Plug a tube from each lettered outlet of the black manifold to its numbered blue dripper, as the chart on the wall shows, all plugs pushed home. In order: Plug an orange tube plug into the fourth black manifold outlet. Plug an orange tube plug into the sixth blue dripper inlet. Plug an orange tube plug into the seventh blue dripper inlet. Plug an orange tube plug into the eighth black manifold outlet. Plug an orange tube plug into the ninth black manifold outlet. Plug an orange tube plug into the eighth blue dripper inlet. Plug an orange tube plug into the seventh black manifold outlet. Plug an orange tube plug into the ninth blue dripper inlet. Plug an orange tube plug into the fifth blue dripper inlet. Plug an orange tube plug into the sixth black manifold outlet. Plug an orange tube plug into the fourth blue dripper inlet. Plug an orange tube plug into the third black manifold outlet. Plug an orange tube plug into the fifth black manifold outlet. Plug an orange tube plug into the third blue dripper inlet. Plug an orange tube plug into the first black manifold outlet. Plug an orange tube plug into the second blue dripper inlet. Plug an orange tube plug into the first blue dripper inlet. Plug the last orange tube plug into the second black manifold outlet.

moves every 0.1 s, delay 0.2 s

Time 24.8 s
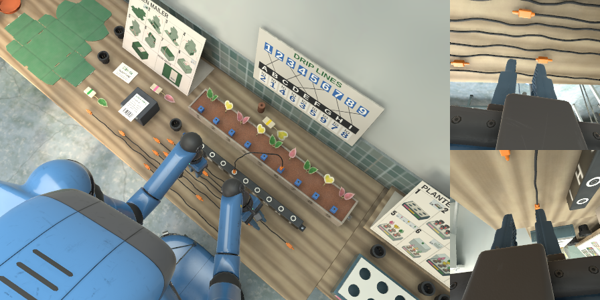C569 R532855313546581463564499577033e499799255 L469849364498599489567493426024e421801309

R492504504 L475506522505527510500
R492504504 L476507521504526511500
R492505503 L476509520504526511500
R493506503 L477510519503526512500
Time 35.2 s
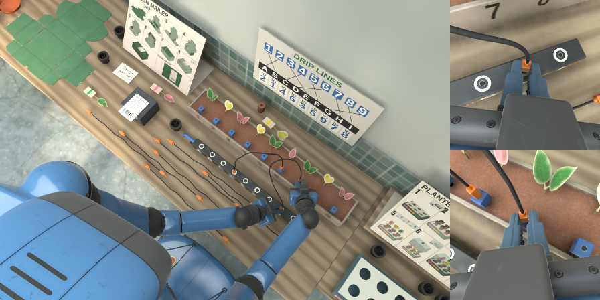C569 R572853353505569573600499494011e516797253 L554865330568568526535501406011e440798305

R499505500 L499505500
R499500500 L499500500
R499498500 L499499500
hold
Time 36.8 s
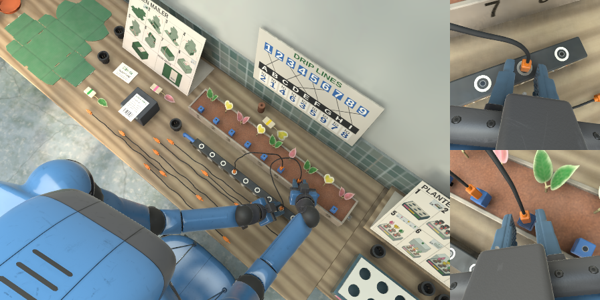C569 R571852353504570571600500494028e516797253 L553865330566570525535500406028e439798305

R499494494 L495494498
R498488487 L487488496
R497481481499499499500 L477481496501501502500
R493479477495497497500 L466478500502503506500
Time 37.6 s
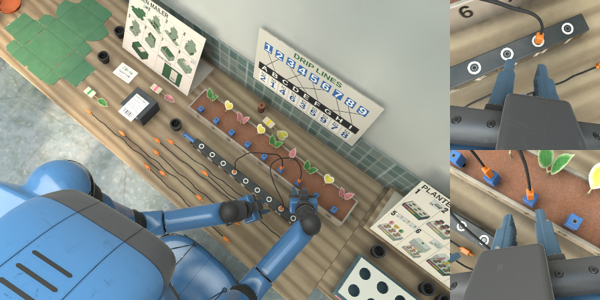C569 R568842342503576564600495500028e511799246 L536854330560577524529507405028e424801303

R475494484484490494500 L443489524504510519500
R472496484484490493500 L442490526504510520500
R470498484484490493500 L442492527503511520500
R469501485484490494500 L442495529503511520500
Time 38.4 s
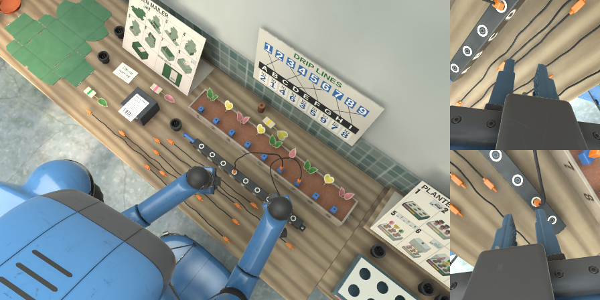C569 R542840327509597520592484537028e503801245 L483846355513597521485523404028e410801298

R467515491483490494500 L444508534503511521500
R468517491483489494500 L445511535504511521500
R469520492484489494500 L446514535504511521500
R470523493484490494500 L448518535503511521500
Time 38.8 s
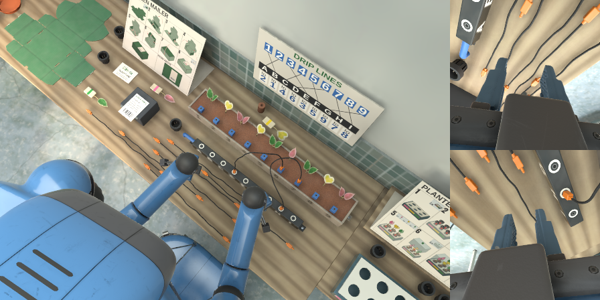C569 R528846323518598498583487554028e500800247 L459849369488596525463519409046e411801297

R472525494484490494500 L449521534503512521500
R475527495484490494500 L452523533503512520500
R478528496485491494500 L457525531503511518500
R483523497489492496500 L465522525503509515500
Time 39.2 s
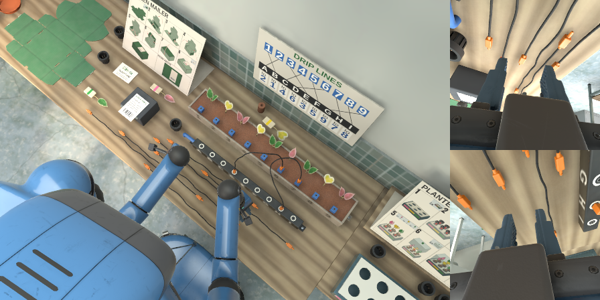C569 R515857320529593477572494569028e497799254 L437858384465588533443508418046e413802299

R489516498493494497500 L477515517502506511500
R494509499496497499500 L487508509501504507500
L495503503
R500500499500500500500
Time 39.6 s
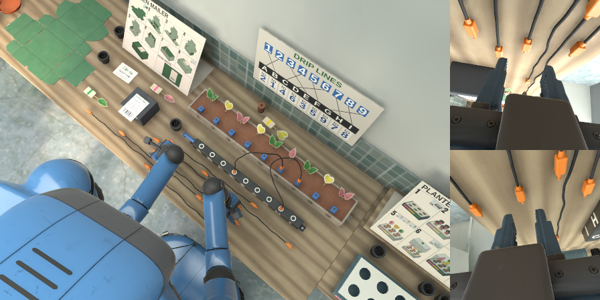C569 R510865319537588469566500575028e495798259 L426865392455581538435500424046e414802300

L500500500
R500500500
R500504501499500499490 L499504501502500501472
R499511501496500496500 L499511502504500504500
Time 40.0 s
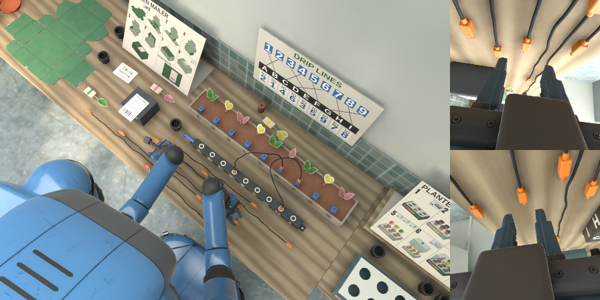C569 R510865319537587468566500576028e495797260 L426865392454580539435500424046e414802301

R499516501494500494500 L500515503505501506500
R499518501494500493500 L501516502506501507500
R500514500496500494500 L500514501505500505500
R500509500 L500510500
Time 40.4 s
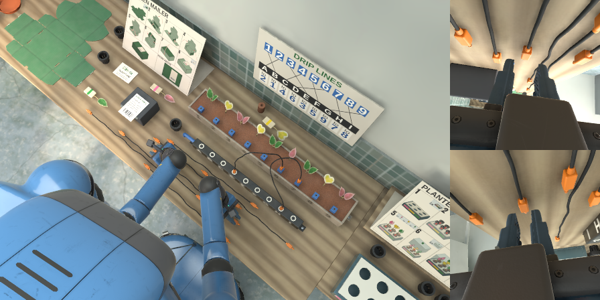C569 R510872319544581462566501575018e493794268 L425871393448573545434500425018e415802303

R500505500500500500500 L500505500
L500502499
R500501499
hold
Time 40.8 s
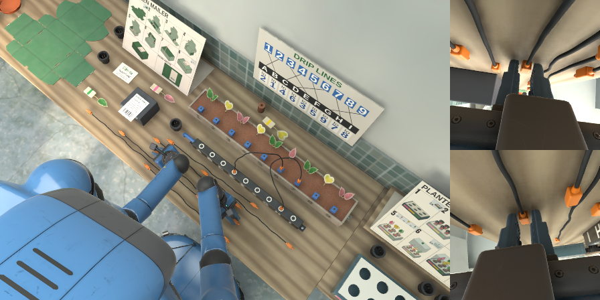C569 R510874319545580460566500575018e492793271 L425874393447571547434500425018e416802304

L500500500500500501500
R500500500500500500482 L500500500500500501482
hold
hold
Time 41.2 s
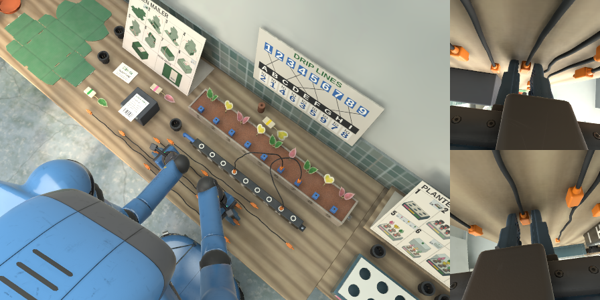C569 R510875319545580460566500575018e492793271 L425874393447571547434500425018e416802304

hold
hold
hold
hold
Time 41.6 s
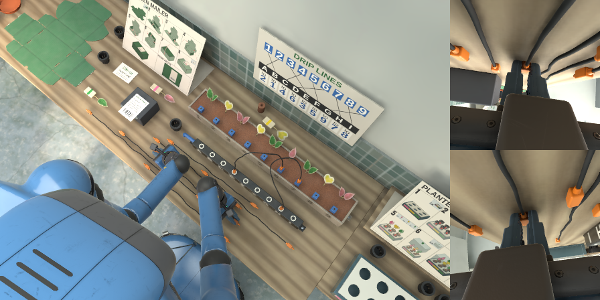C569 R510875319545580460566500575011e492793271 L425874393447571547434500425011e416802304

hold
R501495500 L500495499500500499500
R504489501502501501500 L502489497500499498500
R512479501505502504500 L506479493499497494500
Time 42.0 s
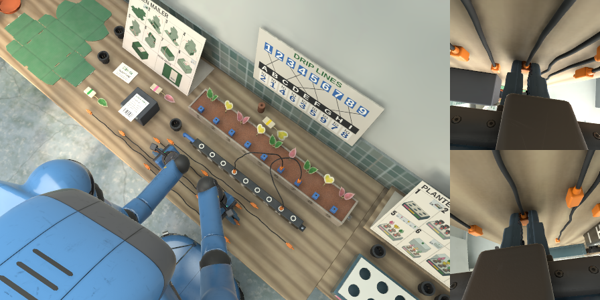C569 R510874319545580460566500575011e492793271 L425874393447571547434500425011e416802304

R521469501508503506500 L510469488497495489500
R532463501511505508500 L516462481496493485500
R540460502514506510500 L521459477496492482500
R544460504516507511500 L526459475495491479500
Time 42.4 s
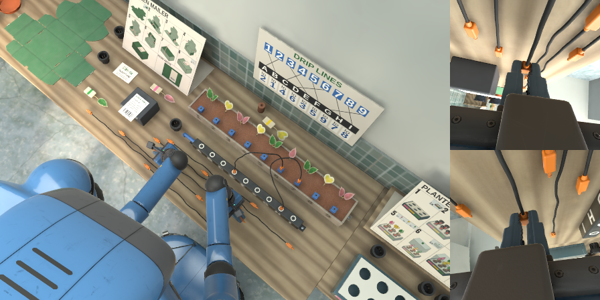C569 R519861320536588469569497572011e497797260 L430861388456580541440507420011e412802298

R546461505517508512500 L531461473494490478500
R547463507517508512500 L536464471494489478500
R548466509518508512500 L541467469494489477500
R548470510519508512500 L547470468494490477500
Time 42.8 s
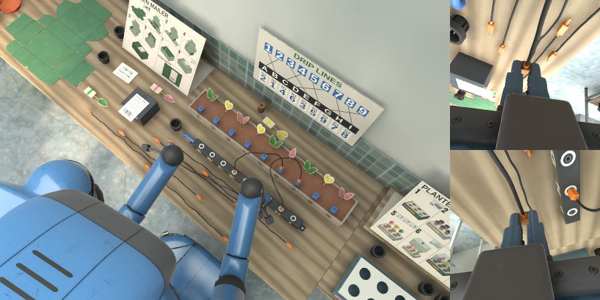C569 R536846322518597487577494564011e502799253 L441845377476592531454517413011e410801295

R547474510519508512500 L552475466494490477500
R544479510519508512500 L556481466494489477500
R540483511519508511500 L558486467494489478500
R536488511517508509500 L560492468494490479500
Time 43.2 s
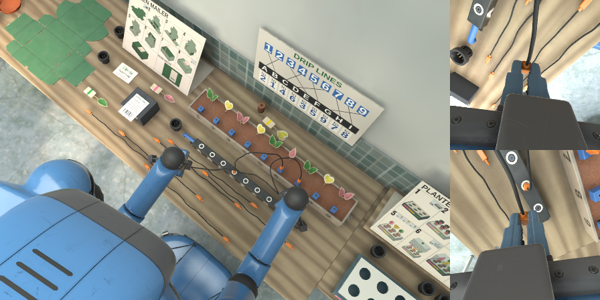C569 R557834326499599514585493552011e511798254 L462833363504597522476522406011e408801294

R532493510516507509500 L561497470495491480500
R528497510515506508500 L560502472496491482500
R525500510514506507500 L561506472496491483500
R522503509513506506500 L561510473496492484500
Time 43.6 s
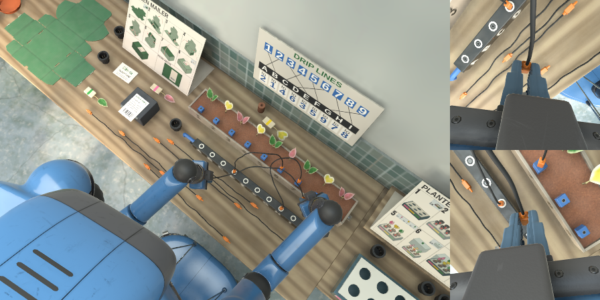C569 R572829331488591540591495540011e521796255 L488830349530594517496519402011e407801296

R519506508512506506500 L560513475496492485500
R516508508511505505500 L560516476497492486500
R513509508511505504500 L559518477497493487500
R511511507510505504500 L559520479497493488500
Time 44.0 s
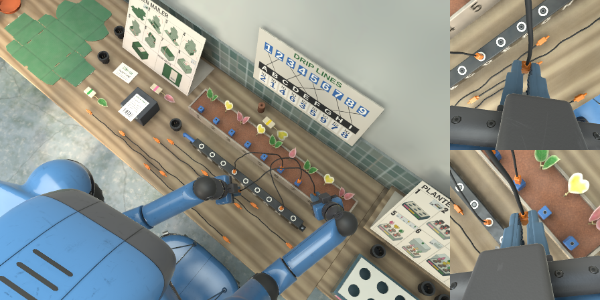C569 R581831335484580558595497531011e526794254 L514835338548586518513513402011e411802300

R509512506509504504500 L558522480498493489500
R508513506509504503500 L557524480498493490500
R507515506508504503500 L556525481498494491500
R505515504507504502500 L553525482498494492500
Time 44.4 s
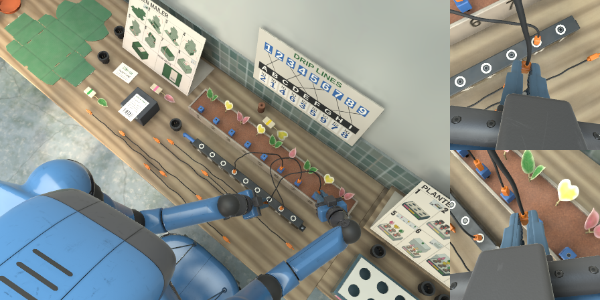C569 R586837338483568571597499524011e529793253 L542846328560577521526506404011e428801304

R503514503506504502500 L549524484498495493500
R501511503505503501500 L536518488498497495500
R501506502503501500500 L522511492499498497500
R500502501501500500500 L510505496
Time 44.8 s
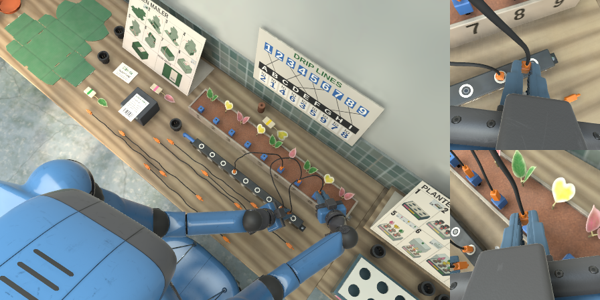C569 R588843340485561578598500519011e530793253 L561855322566572524533501406011e443797303

L503501499500500499500
hold
hold
hold
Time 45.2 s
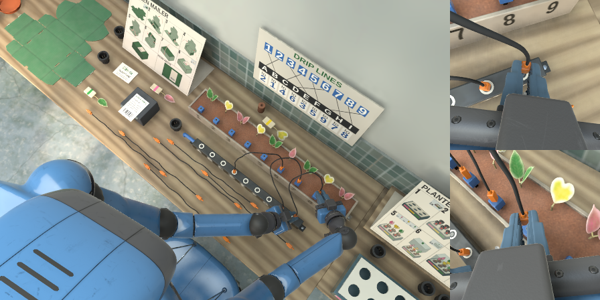C569 R588844340486560579598499518011e530793253 L566857321567570524535500406011e449795303

hold
R499506499500501501500 L500506500
R498511499 L500511500
R499511499 L499511500
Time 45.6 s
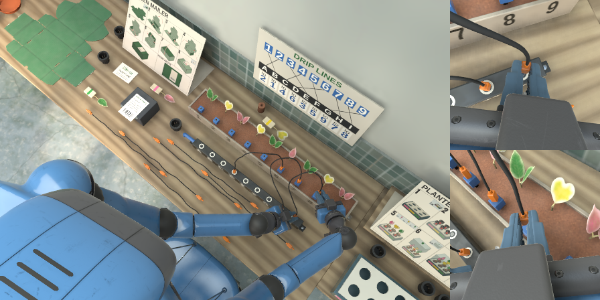C569 R588844340486560579598500518011e530793253 L566857321567570524534500406011e449795303

R500508500 L500508499
R500507500 L500506499
R500507500 L500506500
R500508500 L500509500
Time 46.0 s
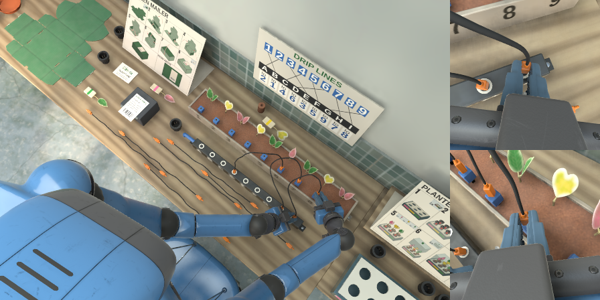C569 R588849340486560579598500518011e531793253 L566862320567570524535500406011e451794303

R499512500 L499512500
R499515500 L500515500
R499516500 L500516500
R499516500 L500515500
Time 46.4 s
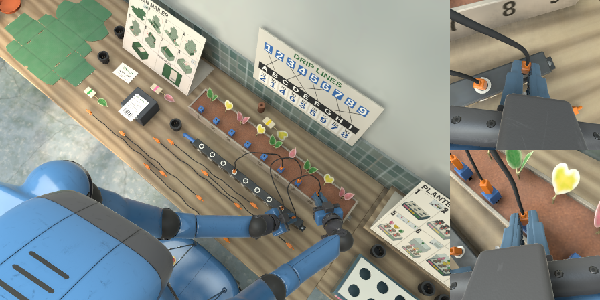C569 R588851340487558580598499517011e532792254 L565864320568569525535500406011e453793303

R499511500 L499511500
R499506500 L499506500
R499501500 L499501500
R499499500 L499500500
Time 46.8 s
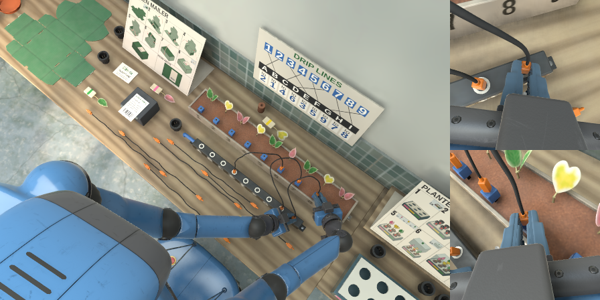C569 R588852340486558580599499517011e533791254 L566865320569568525535500406011e453793303

hold
hold
hold
hold
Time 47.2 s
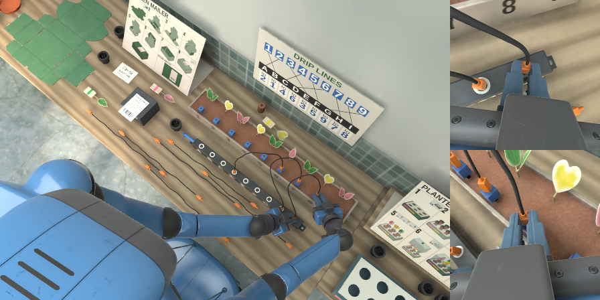C569 R588852340486560579598500517011e532792254 L566865320567570524534500406011e452794303

L499499500
R499499499500500500517 L499500500500499501517
hold
L499500500500500500500
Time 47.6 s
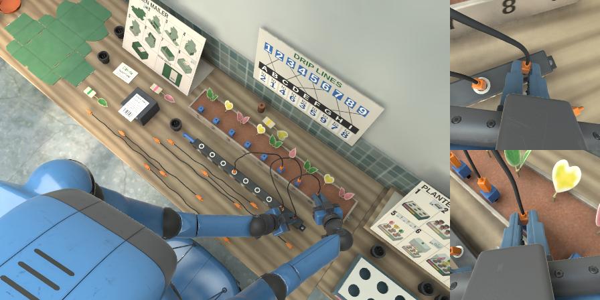C569 R588852340486560579598500517011e532792254 L566865320567570524535500406011e452794303

hold
L500499500
hold
L500499500
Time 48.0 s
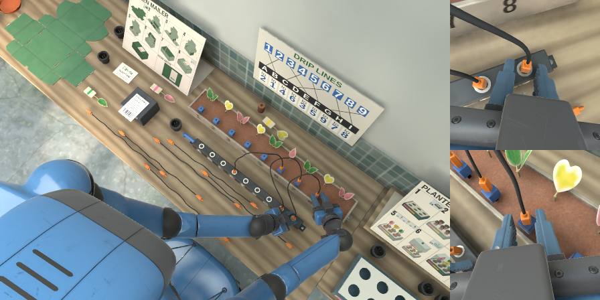C569 R588852340486560579598500517028e532792253 L565865320567570525535500406028e452794303

R501496495 L496495498
R502491489 L490490497500500501500
R502486481498499499500 L479483496501501503500
R501482475494497497500 L468477497502503506500
